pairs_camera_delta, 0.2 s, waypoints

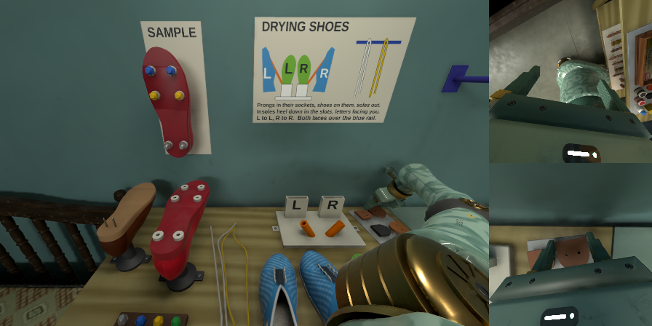R 526 175 758, -11 61 78, 97 -10 21, 58. L -254 549 113, 0 91 42, 57 -35 74, 110. Base. Head -55 25. Camera 1269, 0 -91 -42

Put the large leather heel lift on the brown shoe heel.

R: position x=-4 y=-29 z=-28 rotation rx=+0.1 ry=+0.4 rz=+0.6 grip=-10 | L: position x=+0 y=+0 z=+0 rotation rx=+0.0 ry=+0.0 rz=+0.1 | base forward=+0 left=+0 turn_left=+0.0
